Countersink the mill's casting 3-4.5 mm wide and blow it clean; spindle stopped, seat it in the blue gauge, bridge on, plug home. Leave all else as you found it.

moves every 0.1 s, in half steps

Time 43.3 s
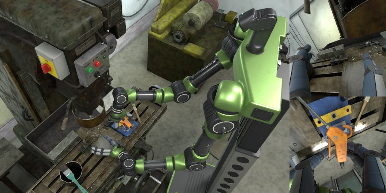C549 R474811459533594508571469563041t500470645i512529647m488527646e552766484 L437817431409491540532545584126t500576646i512426647m488426647e566792396

Rt500531487i500475492m500478493
Rt500526489i500476492
Rt500525490i500475492m500480494
Ri500474491
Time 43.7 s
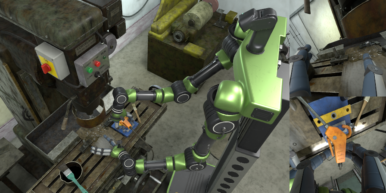C549 R474811459534594508571469563029t500477643i512525646m488523645e552766484 L437817431409491540532545584126t500576646i512426647m488426647e566792396

Rm500480494
Ri500475491
hold
hold
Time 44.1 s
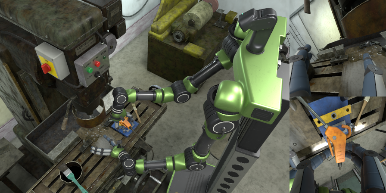C549 R474811459534594508571469563029t500477643i512524646m488522645e552766484 L437817431409491540532545584126t500576646i512426647m488426647e566792396

hold
hold
hold
hold
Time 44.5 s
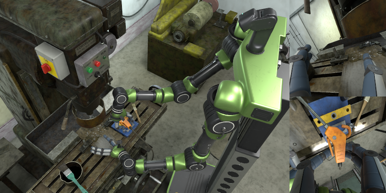C549 R474811459534594508571469563029t500477643i512524646m488522645e552766484 L437817431409491540532545584126t500576646i512426647m488426647e566792396

hold
hold
R522500487501496504500t500514495i500487496m500490497
R542504470500492510500t500501500i500499500m500499500
